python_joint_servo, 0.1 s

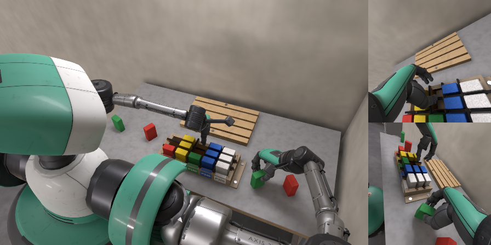R joints 91 93 -110 106 122 -48 -48, 375 -356 80, -14 14 -98, 70 71 0, 21, tips 15 28 124, 24 64 125, 6 64 125, -10 40 63, -21 39 56. L joints 78 -2 -91 87 43 -98 104, 436 -131 107, -5 -2 -100, -95 -30 5, 37, tips 15 -21 124, 24 -73 126, 6 -73 126, -10 -40 62, -21 -39 57. Torso joints 322. Base. Camera -146 -391 882, 59 34 -73, 42 -90 -8
right.servo_j([1.597, 1.631, -1.912, 1.857, 2.124, -0.832, -0.840])
right.gripper.move(0.021)
right.move_thumb(0.015, 0.028, 0.124)
right.move_index(0.024, 0.064, 0.125)
right.move_middle(0.006, 0.064, 0.125)
right.move_ring(-0.010, 0.040, 0.063)
right.move_little(-0.021, 0.039, 0.056)
left.servo_j([1.369, -0.029, -1.582, 1.519, 0.745, -1.715, 1.824])
left.gripper.move(0.037)
left.move_thumb(0.015, -0.021, 0.124)
left.move_index(0.024, -0.073, 0.126)
left.move_middle(0.006, -0.073, 0.126)
left.move_ring(-0.010, -0.040, 0.062)
left.move_little(-0.021, -0.039, 0.057)
torso.move(0.322)
base.move(0.000, 0.000, 0.000)

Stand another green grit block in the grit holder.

right.servo_j([1.650, 1.686, -1.827, 1.992, 1.999, -0.871, -0.574])
right.gripper.move(0.006)
right.move_thumb(0.016, 0.039, 0.120)
right.move_index(0.023, 0.057, 0.123)
right.move_middle(0.006, 0.058, 0.123)
right.move_ring(-0.010, 0.040, 0.060)
right.move_little(-0.021, 0.039, 0.054)
left.servo_j([1.354, 0.125, -1.569, 1.670, 0.758, -1.854, 2.002])
left.move_index(0.024, -0.072, 0.126)
left.move_middle(0.006, -0.072, 0.125)
left.move_ring(-0.010, -0.040, 0.064)
left.move_little(-0.021, -0.040, 0.059)
